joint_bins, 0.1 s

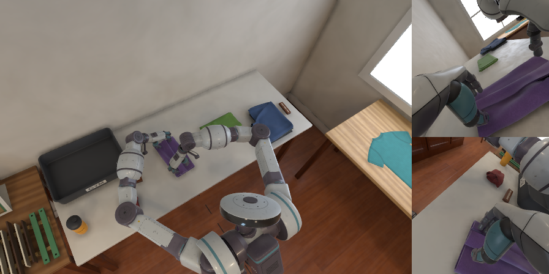R joints 123 32 -84 104 94 -75 -16, 675 28 49, -1 -28 -96, 4 96 -28, 55, tips 21 20 153, 29 96 154, 6 96 154. L joints 114 31 -73 67 123 -65 -63, 891 33 46, 1 -31 -95, -3 95 -31, 56, tips 21 -20 154, 30 -96 155, 6 -96 155. Torso joints 272. Base. Camera 50 409 1546, 41 -36 -84, -56 -83 8

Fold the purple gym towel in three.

128 130 128 129 129 127 127 118 128 128 128 128 128 128 128 128 128 127 126 129 127 128 129 128 119 128 128 128 128 128 128 128 128 128 128 128 128 128
